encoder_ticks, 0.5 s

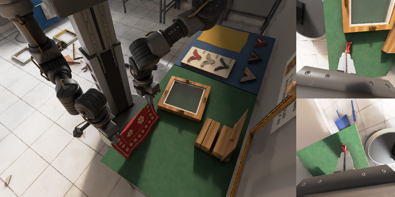R joints -8 0 3 111 -31 -88 -71, 399 -241 119, 25 -1 -97, -96 -15 -25, 2. L joints 62 -6 -114 93 -72 -40 111, 348 -16 119, 19 -1 -98, 97 18 18, 2. Torso joints 917. Base. Camera 695 -268 741, -48 34 -81, 63 77 -5
1954,2050,2084,3316,1699,1044,1244,2,2753,1977,746,3104,1231,1595,3309,2,917,0,0,2048

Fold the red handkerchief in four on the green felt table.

1907,2032,2109,3392,1697,1033,1231,1,2785,1937,705,3168,1209,1601,3421,1,917,0,0,2048
